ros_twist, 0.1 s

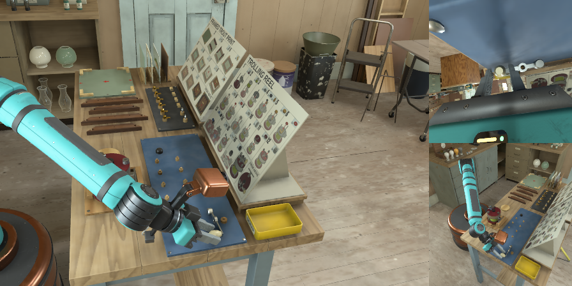R 559 -715 16, 76 -24 -61, 30 96 0, 34. Camera 113 -1252 742, 53 65 -54, 80 -60 6

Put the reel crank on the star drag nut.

twist: {linear: {x: -0.003, y: 0.000, z: 0.004}, angular: {x: 0.00, y: 0.00, z: 0.00}}
gripper: {position: 0.000}
